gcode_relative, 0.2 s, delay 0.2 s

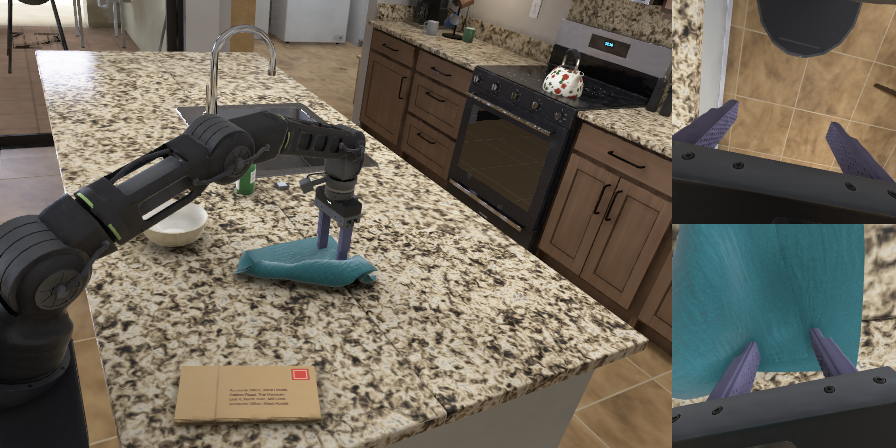R 273 -784 20, -2 0 -100, 99 15 -2, 63. L 387 -59 214, 0 0 -100, 0 100 0, 110. Camera -646 -221 697, 74 -46 -49, -46 -88 13

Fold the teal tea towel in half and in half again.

T1 G91 G1 X-0.9 Y-0.3 Z-1.5 A0.0 B0.0 C0.0 S50.0
